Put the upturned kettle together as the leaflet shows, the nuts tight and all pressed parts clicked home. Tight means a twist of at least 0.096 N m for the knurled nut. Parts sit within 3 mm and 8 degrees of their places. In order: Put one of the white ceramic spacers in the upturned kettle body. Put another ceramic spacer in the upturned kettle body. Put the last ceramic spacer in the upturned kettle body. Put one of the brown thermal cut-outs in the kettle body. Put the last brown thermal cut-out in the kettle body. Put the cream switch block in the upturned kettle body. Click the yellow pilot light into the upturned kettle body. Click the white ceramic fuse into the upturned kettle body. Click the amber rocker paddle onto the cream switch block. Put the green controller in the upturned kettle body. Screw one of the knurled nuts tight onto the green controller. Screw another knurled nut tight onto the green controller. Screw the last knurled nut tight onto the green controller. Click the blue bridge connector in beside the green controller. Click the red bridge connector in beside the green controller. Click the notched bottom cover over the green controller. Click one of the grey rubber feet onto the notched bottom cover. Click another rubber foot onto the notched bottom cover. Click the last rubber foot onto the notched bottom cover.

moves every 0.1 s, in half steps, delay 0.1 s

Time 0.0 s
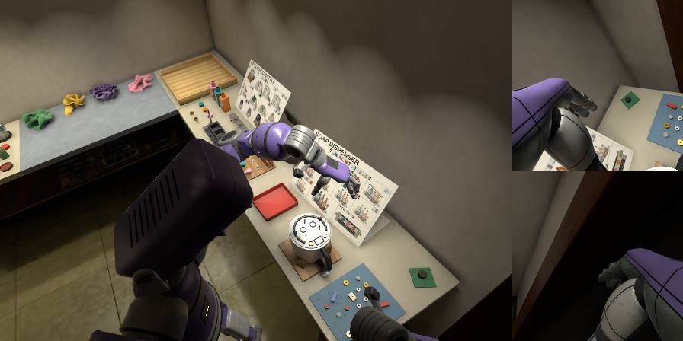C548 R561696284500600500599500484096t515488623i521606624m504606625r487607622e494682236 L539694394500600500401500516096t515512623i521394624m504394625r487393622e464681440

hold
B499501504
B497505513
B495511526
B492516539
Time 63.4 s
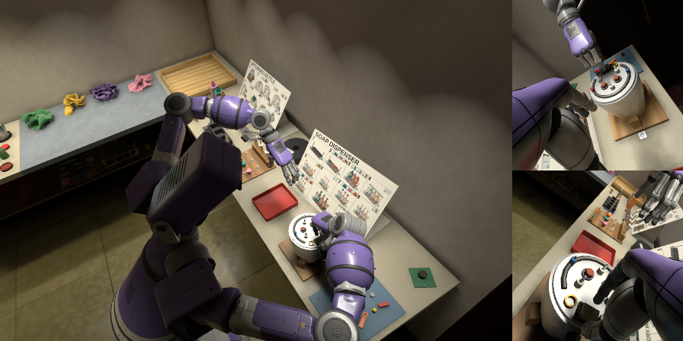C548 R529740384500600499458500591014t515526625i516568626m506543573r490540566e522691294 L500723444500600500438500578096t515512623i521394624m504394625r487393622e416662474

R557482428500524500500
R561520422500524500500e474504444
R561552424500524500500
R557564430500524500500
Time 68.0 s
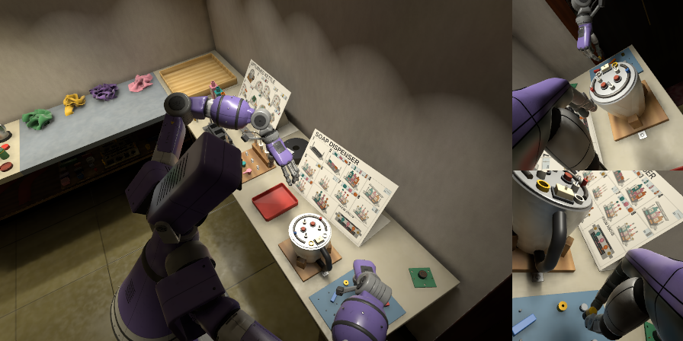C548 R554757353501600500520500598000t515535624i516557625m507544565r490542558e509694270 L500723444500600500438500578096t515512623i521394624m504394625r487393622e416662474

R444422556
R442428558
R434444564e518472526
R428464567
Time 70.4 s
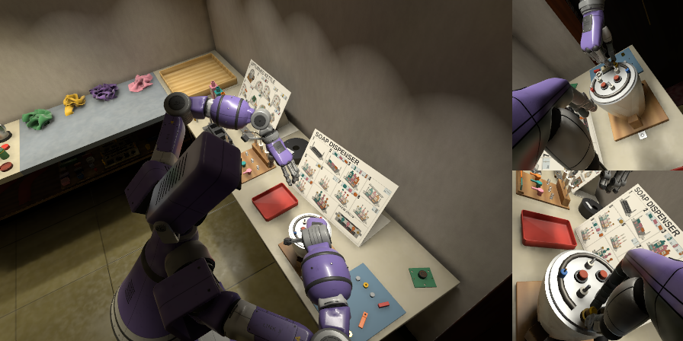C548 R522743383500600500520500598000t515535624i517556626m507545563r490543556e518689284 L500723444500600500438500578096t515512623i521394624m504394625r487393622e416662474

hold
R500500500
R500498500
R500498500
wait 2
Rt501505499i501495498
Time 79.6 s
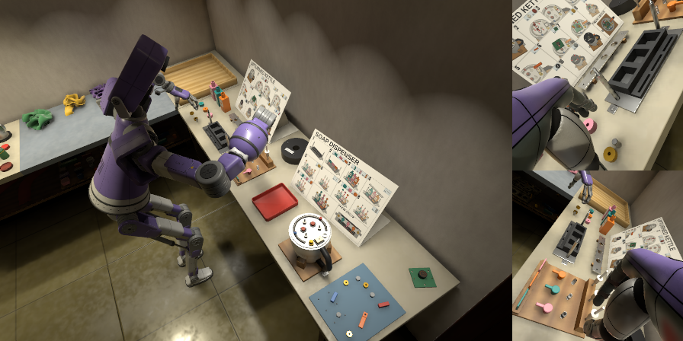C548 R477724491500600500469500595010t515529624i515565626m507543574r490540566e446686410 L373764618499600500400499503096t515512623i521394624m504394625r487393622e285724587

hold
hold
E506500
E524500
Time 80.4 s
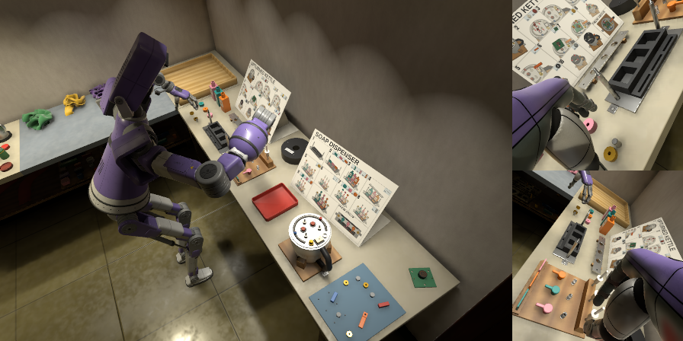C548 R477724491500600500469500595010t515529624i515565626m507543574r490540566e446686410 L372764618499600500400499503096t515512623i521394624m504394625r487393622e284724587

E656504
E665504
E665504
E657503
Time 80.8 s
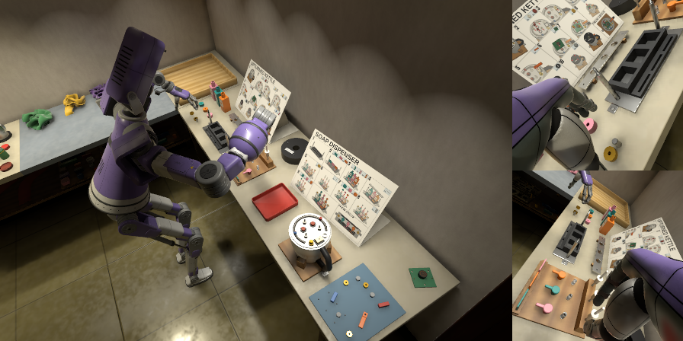C548 R477724491500600500469500595010t515529624i515565626m507543574r490540566e446686410 L372764618499600500400499503096t515512623i521394624m504394625r487393622e284724587

E640503
E615503
E584502
E550501
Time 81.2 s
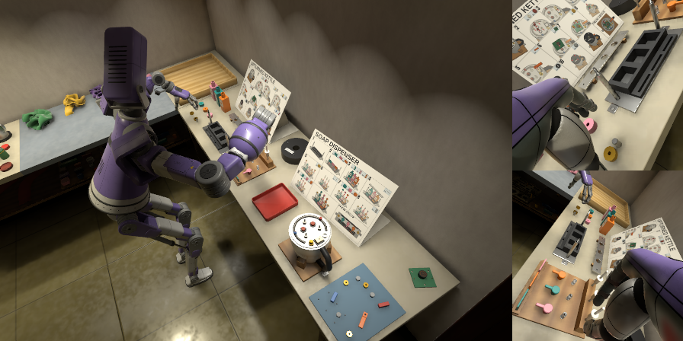C548 R477724491500600500469500595010t515529624i515565626m507543574r490540566e446686410 L372764618499600500400499503096t515512623i521394624m504394625r487393622e284724587

hold
hold
hold
hold
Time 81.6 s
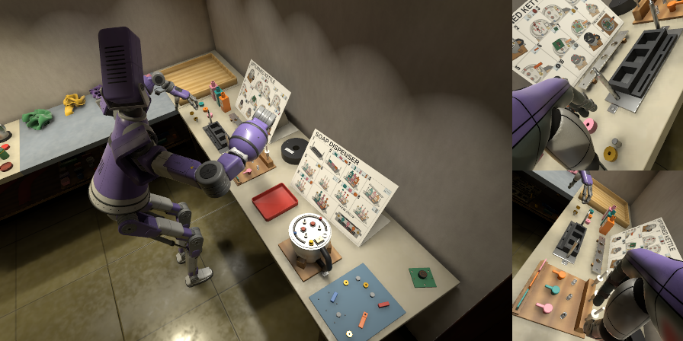C548 R477724491500600500469500595010t515529624i515565626m507543574r490540566e446686410 L372764618499600500400499503096t515512623i521394624m504394625r487393622e284724587

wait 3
Li499500500m500507500r500502500
Li497500500m500533494r500520501
Li495500500m501555473r501552487
Li495500500m502551457r502562457
Lm502528461r502542447
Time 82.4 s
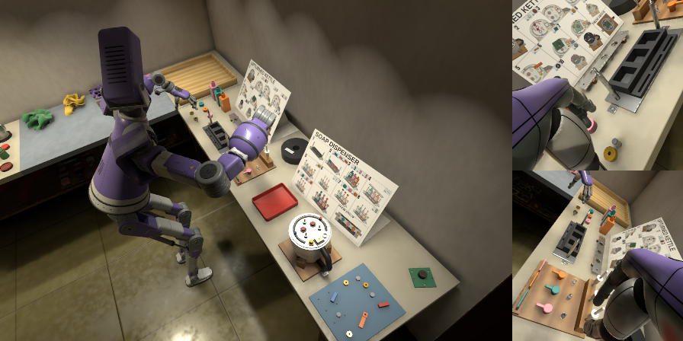C548 R477724491500600500469500595010t515529624i515565626m507543574r490540566e446686410 L372764618499600500400499503086t515512623i518395624m504429617r488418621e284724587

Lr502514461
Lm500503492r501502487
Lm500500494r500500495
hold
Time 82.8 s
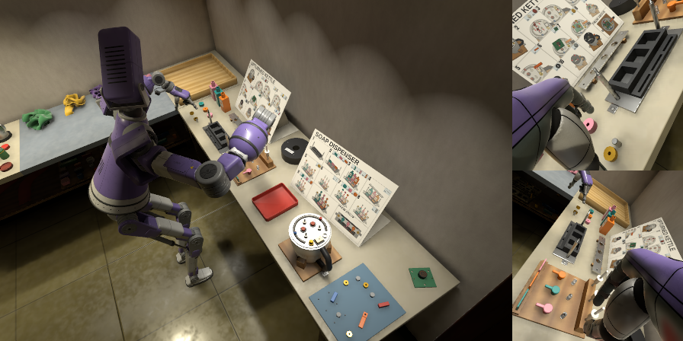C548 R477724491500600500469500595010t515529624i515565626m507543574r490540566e446686410 L372764618499600500400499503072t515512623i515395624m506457579r490460569e284724587

hold
hold
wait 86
L506510502500494500500t500495502i500511502
L512524506500490500500t500489502i500517502
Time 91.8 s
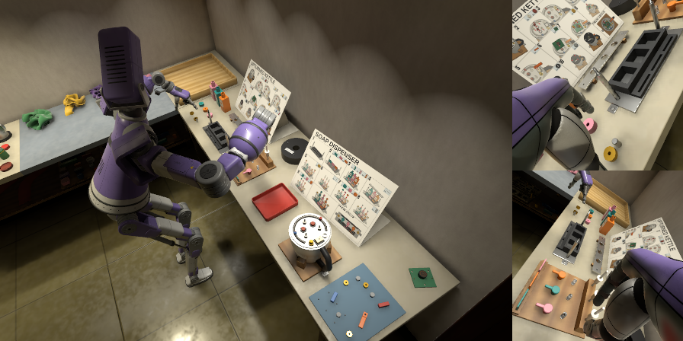C548 R477724491500600500469500595010t515529624i515565626m507543574r490540566e446686410 L372764618499600500400499503072t515512623i515395624m506456574r490460566e284724587

L518546510500486500500t500489501i500516501
L524562512500484500500t500488500i500511500
L522558510500484498500t500490500i500511500
L518544508502484498500t500489500i500512500
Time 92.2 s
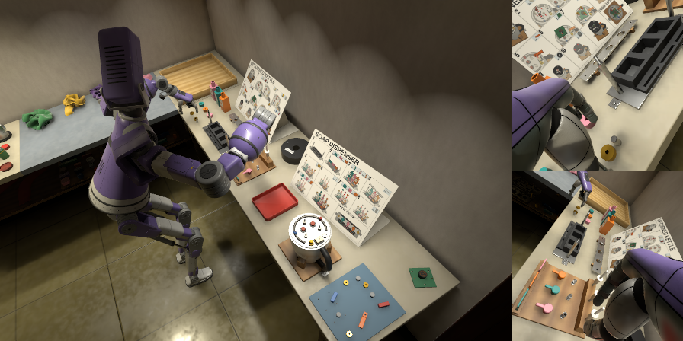C548 R477724491500600500469500595010t515529624i515565626m507543574r490540566e446686410 L376772620499600499400499494050t515500625i515413625m506456574r490460566e286725588

L510524504t500489500i500511500
Lt500490500i500512500
L500502500500498500500t500490500i500511500
Lt500491500i500506500
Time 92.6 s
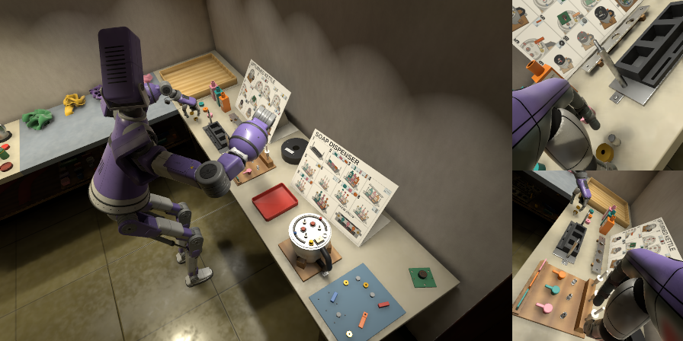C548 R477724491500600500469500595010t515529624i515565626m507543574r490540566e446686410 L379778621500600500401500487030t515486625i515427626m506456574r490460566e288727588

Lt500490500i500504500
Lt500499499i500503499
Lt500491498i501513497m500500499r500499498
Lt500498500i500501500m500500501r500499500
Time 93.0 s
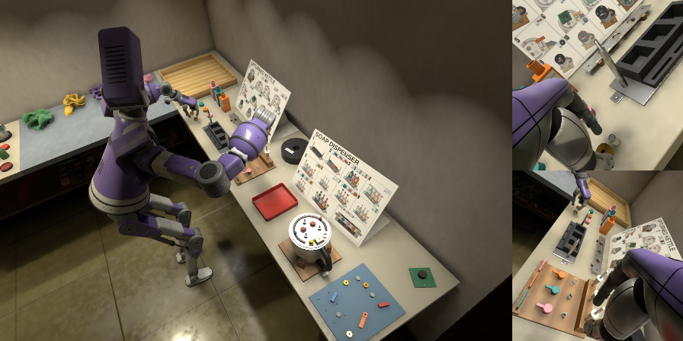C548 R477724491500600500469500595010t515529624i515565626m507543574r490540566e446686410 L379778621500600500401500486016t515476625i515434626m506456574r490460566e288727588

L508508498t500497501m500500501
L518518496t500500501i500495501r500500501
L518522496t500498500i500498500
L512522498
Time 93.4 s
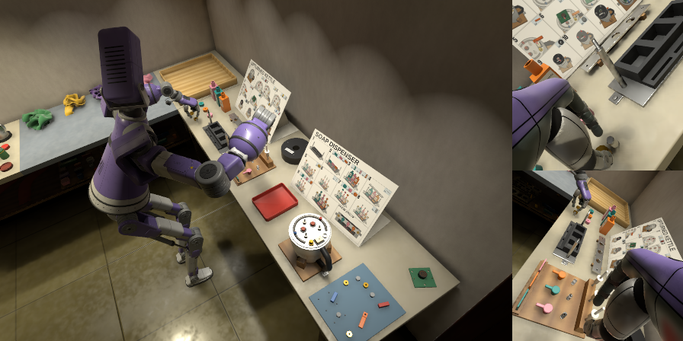C548 R477724491500600500469500595010t515529624i515565626m507543574r490540566e446686410 L380780620500600500401500486012t515473625i516436625m506456575r490459566e289727589

L506522498i499499500
L502520500
L500514500
hold
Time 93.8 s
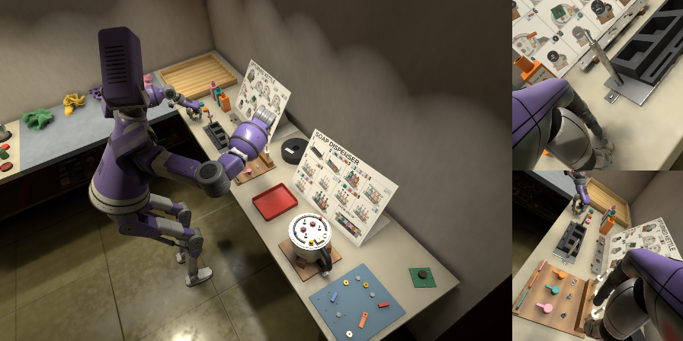C548 R477724491500600500469500595010t515529624i515565626m507543574r490540566e446686410 L382785620500600500401500486011t515472624i515436625m506456575r490459566e291729589

L500502498
hold
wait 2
Lt500495500i501503500
Li501504500
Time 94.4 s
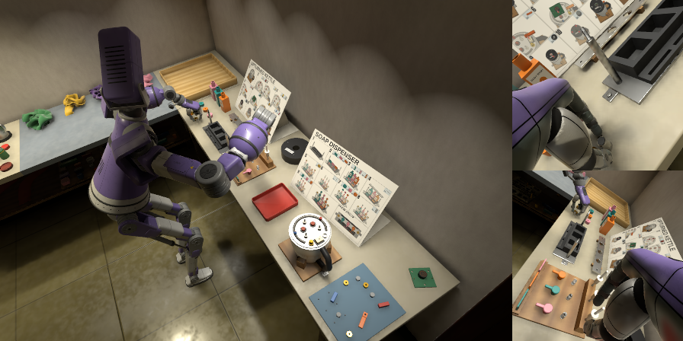C548 R477724491500600500469500595010t515529624i515565626m507543574r490540566e446686410 L382786620500600500401500486011t515472624i515436625m506456575r490459566e291729589

Lt499495500i500504500
Lt500495500i500504500
Lt500496500i500504500
Lt500495500i500504500
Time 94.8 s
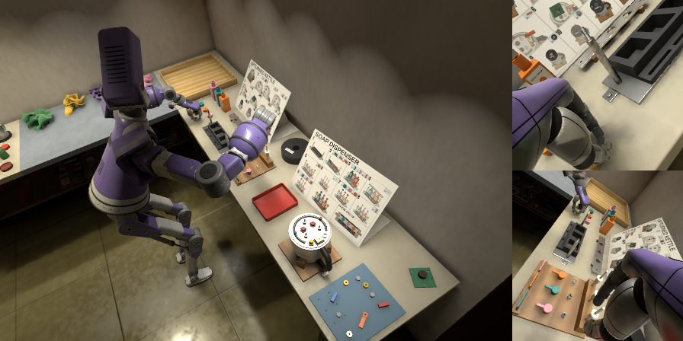C548 R477724491500600500469500595010t515529624i515565626m507543574r490540566e446686410 L382786620500600500401500486002t515466625i516441625m506456575r490459566e291729589

Lt500498499i500502499m500500499
Lt501494498i501506498m500500497r500500498
Lt501492497i501507497r500500497e502506496
Li501507498m500500497e506528484
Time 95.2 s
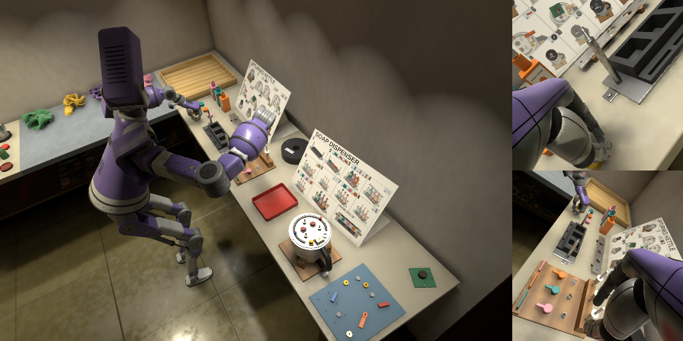C548 R477724491500600500469500595010t515529624i515565626m507543574r490540566e446686410 L382786620500600500401500486000t515464624i516442625m506456573r490459565e291729589

Lm500500497r500500497e512548472
Lm500500497r500500497e516556466
L500496502i501507498m500500497e520552468
L500482500m500500497r500500497e514530482
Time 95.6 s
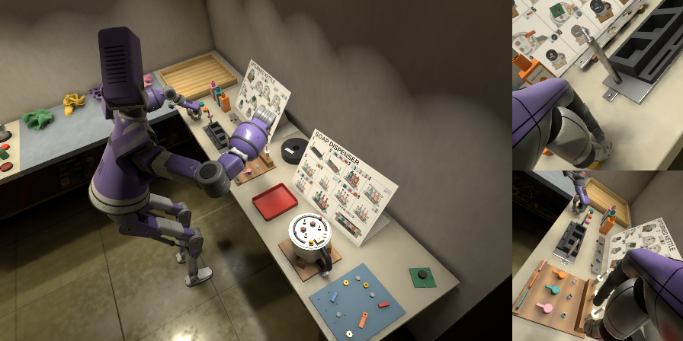C548 R477724491500600500469500595010t515529624i515565626m507543574r490540566e446686410 L382785620500600500401500486000t515463624i516442625m506456569r490459561e293737584

L500458500e504502500
L502428498m500500497r500499497e498480518
L506406494
L518402482500504500500m500500497r500499498
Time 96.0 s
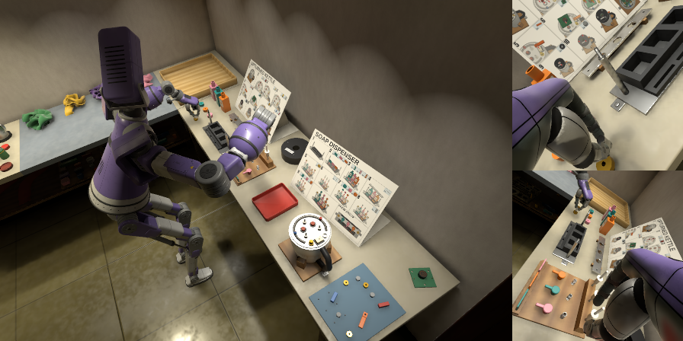C548 R477724491500600500469500595010t515529624i515565626m507543574r490540566e446686410 L382775620500600500401500486000t515464624i516442625m506456566r490459558e294739583

L532408464500508500500
L544420450500510500500
L554432438498512500500
L558438434498512500500
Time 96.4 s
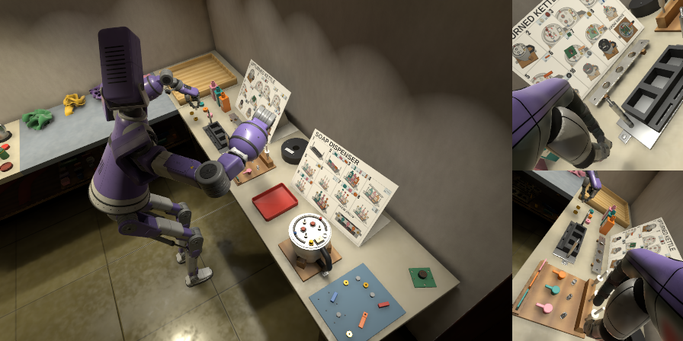C548 R477724491500600500469500595010t515529624i515565626m507543574r490540566e446686410 L389756612500600501400500492000t515464624i516442625m506456564r490458557e297733591

L560438432500512500500
L560440432500512500500e558454550
L560438432498512498500e570464544
L560444430498512498500e586490532
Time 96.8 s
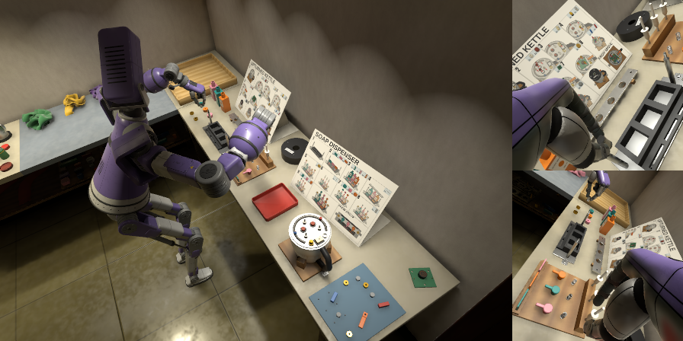C548 R477724491500600500469500595010t515529624i515565626m507543574r490540566e446686410 L402744598499600501400499500000t515464624i516442625m506456564r490458557e307723602

L564452426498512498500e606512521
L568464424498514498500e618528507
L572476420498514500500
L572486418500512500500
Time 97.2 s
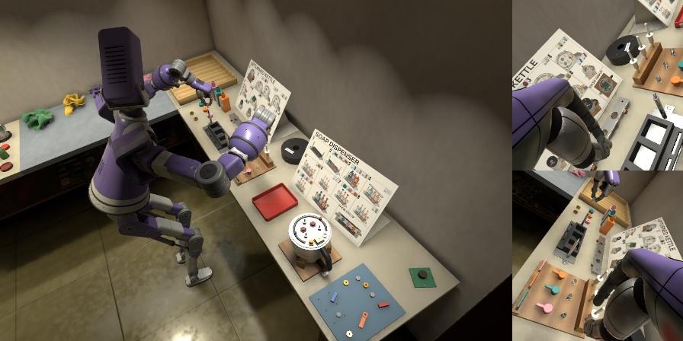C548 R477724491500600500469500595010t515529624i515565626m507543574r490540566e446686410 L415735583500600500400500509000t515464624i516442625m506456564r490458557e328724607

L572490416500512498500
L570492418500512498500
L572490416500512498500
L572490416500512498500
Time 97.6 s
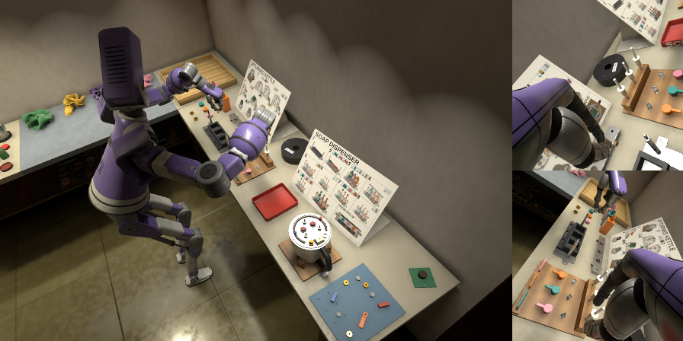C548 R477724491500600500469500595010t515529624i515565626m507543574r490540566e446686410 L430733565500600500402500518000t515464624i516442625m506456564r490458557e352728603

L570492418498512498500
L570492420498512500500
L570490420500512500500
L570490418500514498500
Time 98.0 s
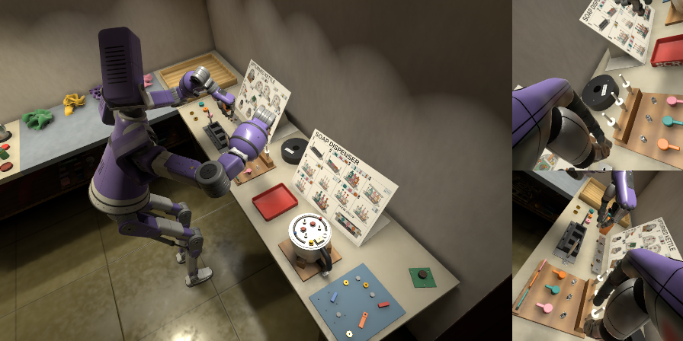C548 R477724491500600500469500595010t515529624i515565626m507543574r490540566e446686410 L445731548499600500404499526000t515464624i516442625m506456564r490458557e373727594

L570492418500512498500
L562492426500512498500
L552494440500512498500e546476460
L532496464e526480480
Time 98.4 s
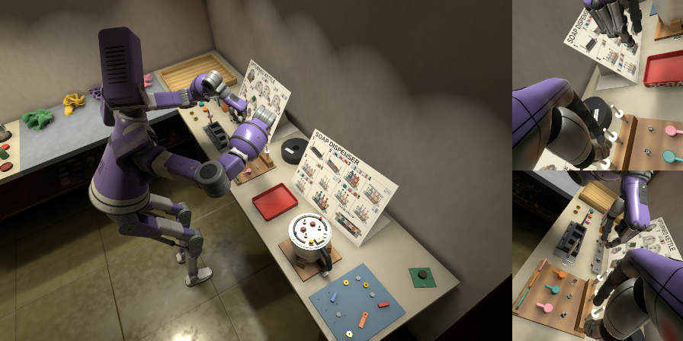C548 R477724491500600500469500595010t515529624i515565626m507543574r490540566e446686410 L459729532499600500406499535000t515464624i516442625m506456564r490458557e389723582

L514498486498504498500
hold
hold
hold
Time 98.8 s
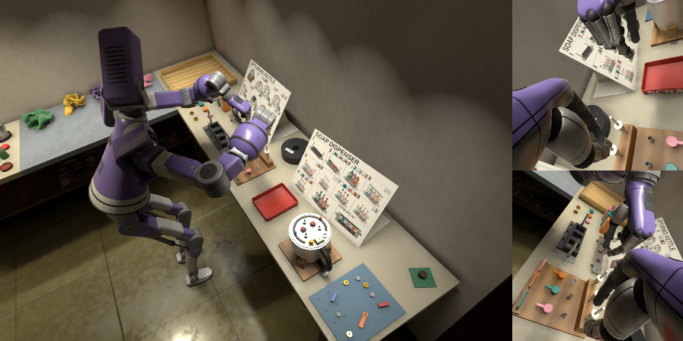C548 R477724491500600500469500595010t515529624i515565626m507543574r490540566e446686410 L462729529500600500407500538000t515464624i516442625m506456564r490458557e393721580

hold
hold
B500498500
B500496500
B500494500
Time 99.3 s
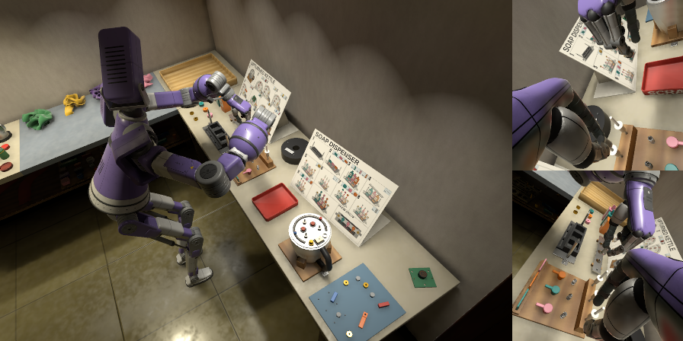C548 R477724491500600500469500595010t515529624i515565626m507543574r490540566e446686410 L462729529500600499407500538000t515464624i516442625m506456564r490458557e393721580

B500492500
B500489500
B500486500
B500484500
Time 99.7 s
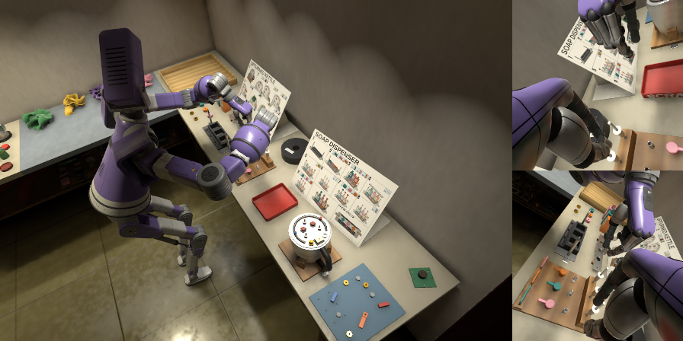C548 R479724488500600500469500595010t515529624i515565626m507543574r490540566e448686407 L464729526500600499407500538000t515464624i516442625m506456564r490458557e394721577

B499482500
B499480501
B500478501
B500476500
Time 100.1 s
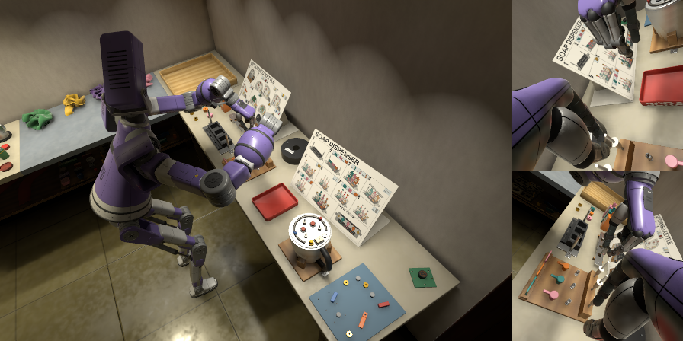C548 R482724481500600500469500595010t515529624i515565626m507543574r490540566e451686400 L467729519500600499407500538000t515464624i516442625m506456564r490458557e397721570

B500474500
B499472500
B499470501
B500469501
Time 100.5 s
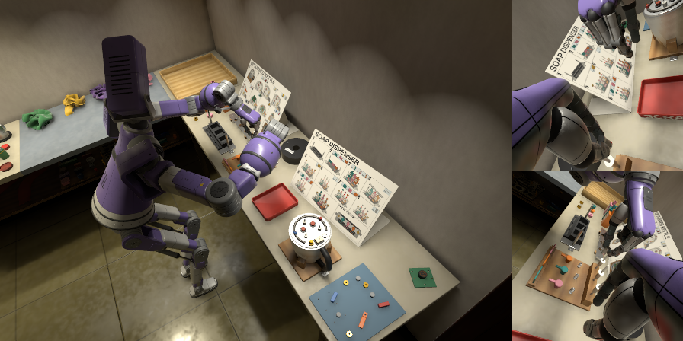C548 R488724471500600500469500595010t515529624i515565626m507543574r490540566e456686391 L472729509500600499407500538000t515464624i516442625m506456564r490458557e402721561

B500468500
B500466500
B499464500
B499462501
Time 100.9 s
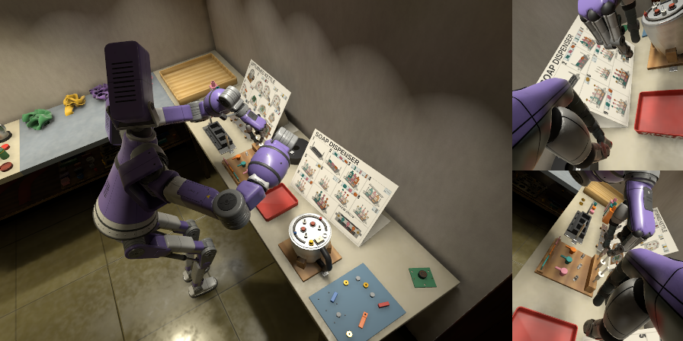C548 R494724459500600500469500595010t515529624i515565626m507543574r490540566e463686379 L479729497500600499407500537000t515464624i516442625m506456564r490458557e408721549

B499461501
B500461501
B500461500
B500459500
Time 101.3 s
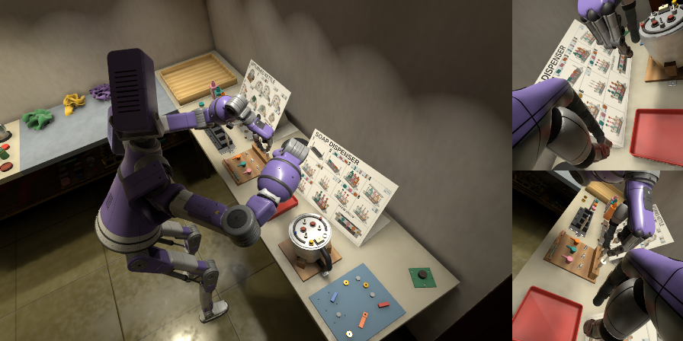C548 R501724445500600500469500595010t515529624i515565626m507543574r490540566e470686365 L486729483500600500407500537000t515464624i516442625m506456564r490458557e415721535

B499459500
B499459501
B499459501
B500458501
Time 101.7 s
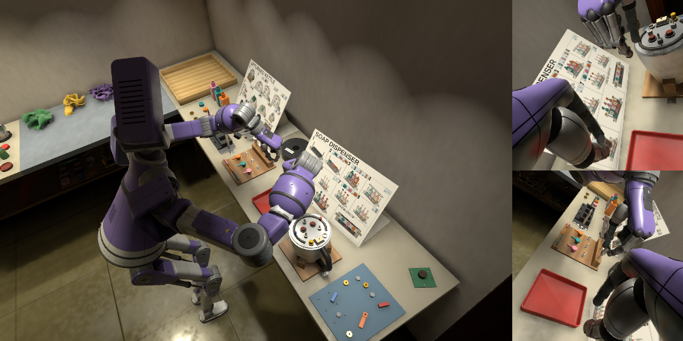C548 R509724430500600500468500595010t515529624i515565626m507543574r490540566e478686350 L494729468500600500407500537000t515464624i516442625m506456564r490458557e423721520

B500457500
B499457500
B499458500
B499459501
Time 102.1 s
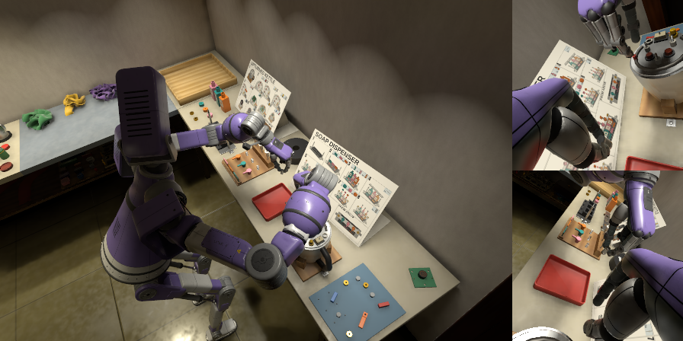C548 R518724414500600500468500595010t515529624i515565626m507543574r490540566e486686335 L502729452500600500407500537000t515464624i516442625m506456564r490458557e431721504

B500458501
B500459501
B499460500
B499461500
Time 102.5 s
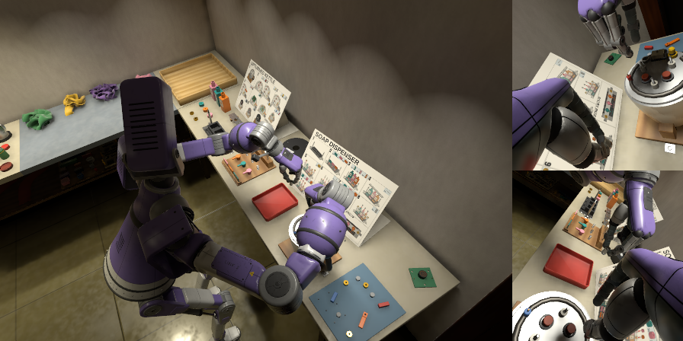C548 R526724399500600500468500595010t515529624i515565626m507543574r490540566e495686320 L510729437500600500407500537000t515464624i516442625m506456564r490458557e439721489

B499462500
B500463501
B500464501
Lt500494498i501508497r500499500 B500466501
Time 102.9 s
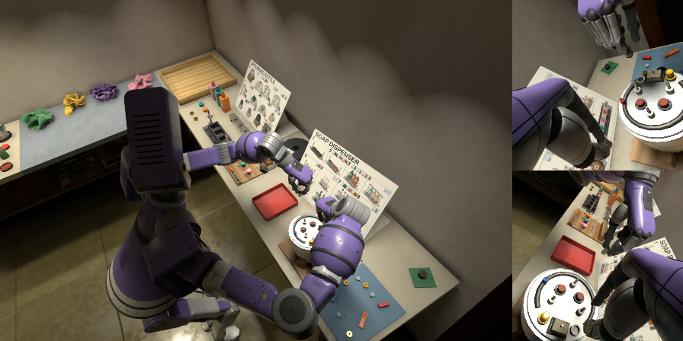C548 R533724386500600500468500595010t515529624i515565626m507543574r490540566e502686306 L517729423500600500407500537000t515464624i516442625m506456564r490458557e446721475

B499467500
B499468500
B499471500
B500473501
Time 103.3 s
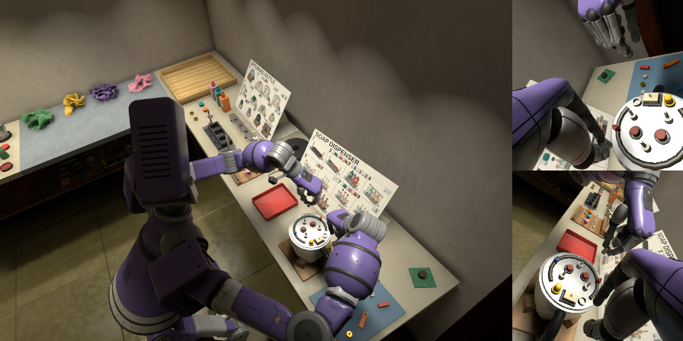C548 R539724374500600500468500595010t515529624i515565626m507543574r490540566e509686294 L524729411500600500407500537000t514465624i516443625m506456564r490457557e453721463

Lt502492498i501506498 B500475501
B500476500
B500477500
B500480500
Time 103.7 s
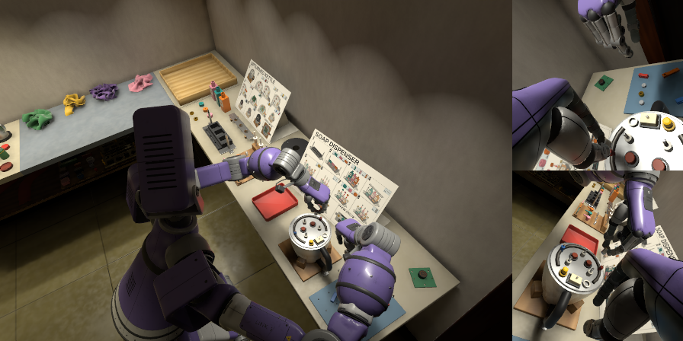C548 R544724365500600500468500595010t515529624i515565626m507543574r490540566e514686284 L529729402500600500407500537000t515464624i516443625m506456564r490457557e458721453

B499483500
B499485500
B500487500
B500488500
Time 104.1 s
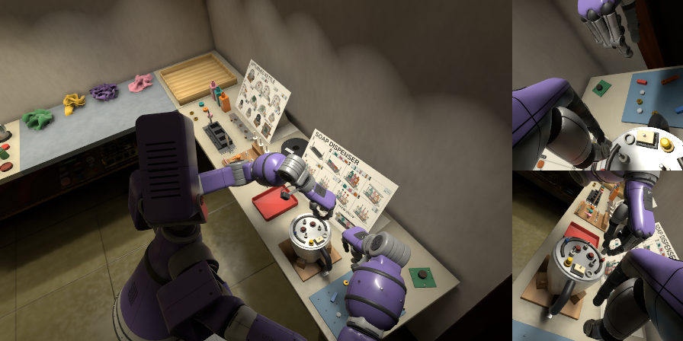C548 R547724358500600500468500595010t515529624i515565626m507543574r490540566e517686277 L532729396500600500407500536000t515464624i516443625m506456564r490457557e461721446

B500491500
B500494500
B500496500
hold
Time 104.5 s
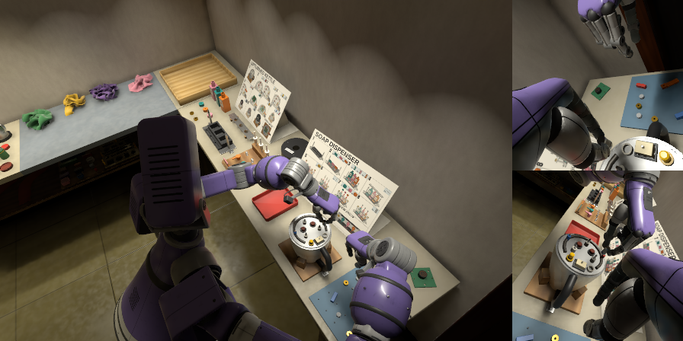C548 R549724355500600500468500595010t515529624i515565626m507543574r490540566e519686274 L533729393500600500407500537000t515464624i516443625m506456564r490457557e463721443

hold
hold
hold
E494500
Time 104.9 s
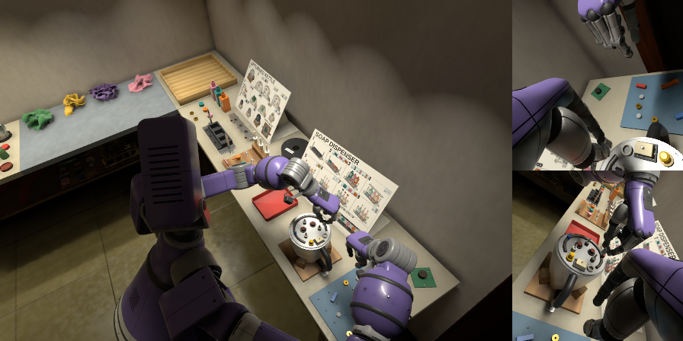C548 R549724355500600500468500595010t515529624i515565626m507543574r490540566e519686273 L534729393500600500407500537000t515464624i516443625m506456564r490457557e463721443

E476499
E448498
E416497
E387497
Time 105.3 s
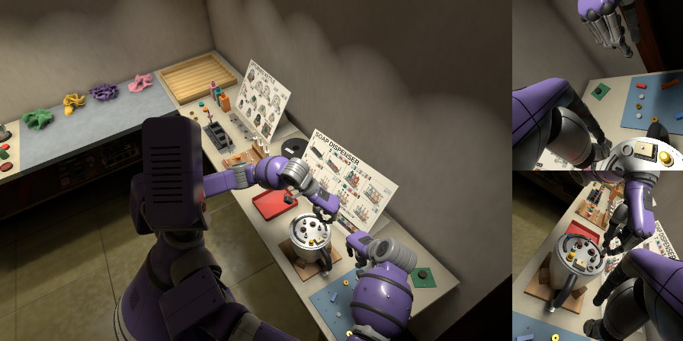C548 R549724355500600500468500595010t515529624i515565626m507543574r490540566e519686273 L534729393500600500407500537000t515464624i516443625m506456564r490457557e463721443

E363496
E344495
E335494
E335494
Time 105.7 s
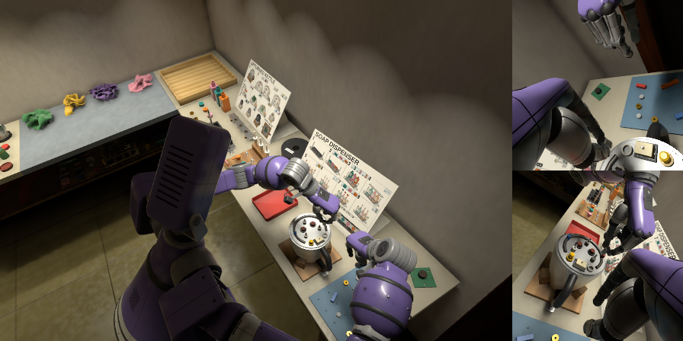C548 R549724355500600500468500595010t515529624i515565626m507543574r490540566e519686273 L534729393500600500407500537000t515464624i516443625m506456564r490457557e463721443

E344495
E360495
E386496
E416497
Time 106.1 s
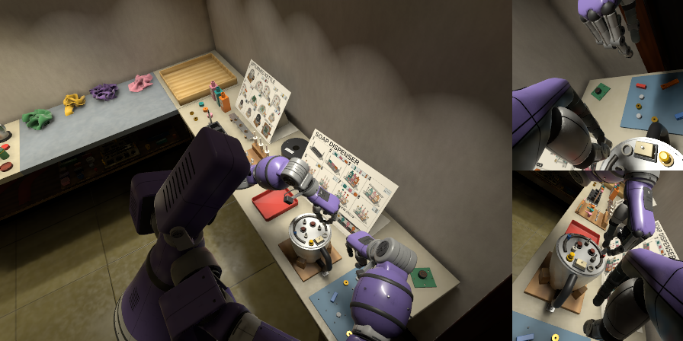C548 R549724355500600500468500595010t515529624i515565626m507543574r490540566e519686273 L534729393500600500407500537000t515464624i516443625m506456564r490457557e463721443

E450499
hold
hold
hold
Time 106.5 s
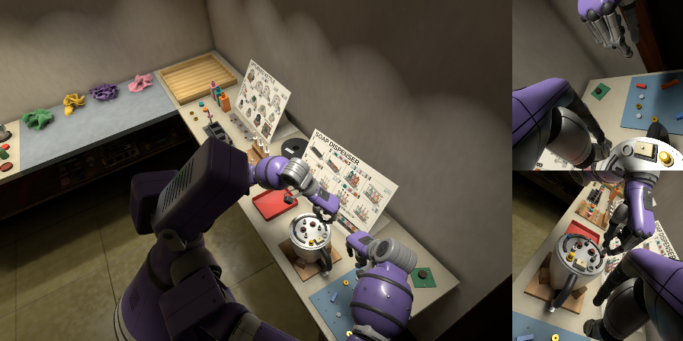C548 R549724355500600500468500595010t515529624i515565626m507543574r490540566e519686273 L534729393500600500407500537000t515464624i516443625m506456564r490457557e463721443

hold
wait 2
L502522494
L502544490
L504556488
